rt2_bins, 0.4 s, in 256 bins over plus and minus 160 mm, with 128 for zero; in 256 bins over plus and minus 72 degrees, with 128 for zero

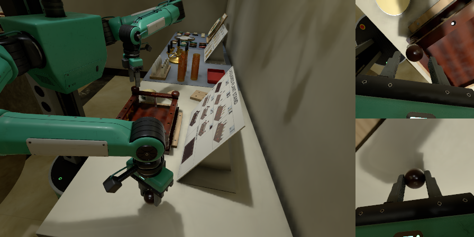R 697 -375 54, 0 0 -100, -98 22 0, 38. L 373 60 145, 0 1 -100, 84 -54 0, 56. Base. Camera 844 -610 514, -28 76 -58, 93 37 5

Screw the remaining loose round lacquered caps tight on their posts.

0 118 166 147 128 127 192 189 128 128 128 128 128 128 125 128 128 128
